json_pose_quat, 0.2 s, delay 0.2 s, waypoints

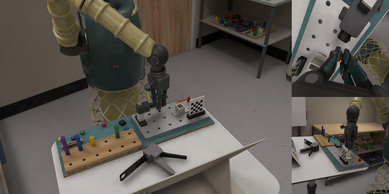R 610 155 74, -1 1 -100, -88 -47 1, 10. Camera 1524 -30 785, -80 11 -59, 18 98 -6
{"arm": {"position": [0.610, 0.155, 0.074], "rotation": [0.000, -0.857, 0.515, 0.006], "gripper": 0.010}}

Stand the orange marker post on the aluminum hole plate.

{"arm": {"position": [0.610, 0.155, 0.062], "rotation": [0.000, -0.857, 0.516, 0.004], "gripper": 0.000}}
